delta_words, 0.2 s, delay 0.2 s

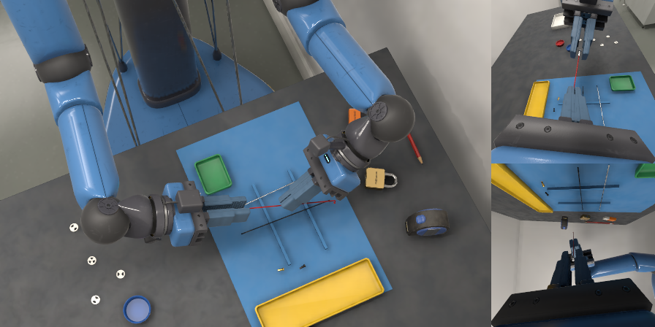R -7 1137 312, 92 34 17, -27 26 93, 13. L 78 1159 333, -68 59 -44, -29 33 90, 1. Base. Camera 2153, 0 95 33, 100 0 0

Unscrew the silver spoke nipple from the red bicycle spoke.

R left 1 down 1 tipaway 51 cw 18 tipleft 9 L close 1 B500500500
